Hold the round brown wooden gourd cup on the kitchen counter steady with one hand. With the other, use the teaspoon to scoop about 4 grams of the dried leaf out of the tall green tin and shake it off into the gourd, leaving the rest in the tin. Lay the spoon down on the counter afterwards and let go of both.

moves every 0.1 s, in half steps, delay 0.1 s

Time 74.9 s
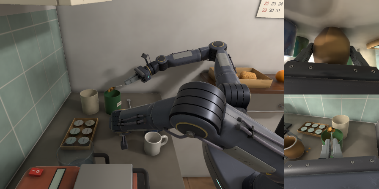C529 R479602463416538462459500591007e605562490 L482631413498565576400500497090e527548321

R533500439500488502500
R538498427500486502500
R542498422500486500500
R543500420500486500500
R541500420500486500500e508502499
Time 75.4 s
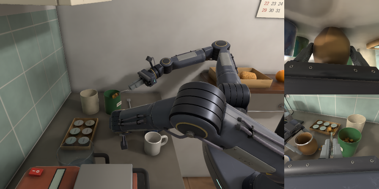C529 R487602448419538454451500587007e609560489 L482631413498565576400500497090e527549321

R540502422498488500500
R538506427500490500500
R533510437504494500500
R526512448510494499500
R517510462518494498500
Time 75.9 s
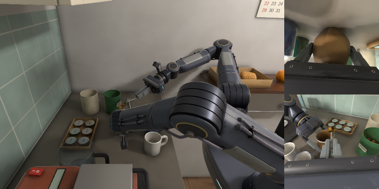C529 R496604429424538448443499582007e610558488 L482631413498565576400500497090e527549321

R508506475528492496500
R501502486534490493500
R497500492538488493500
R496498494538486493500
R494496495538482495500
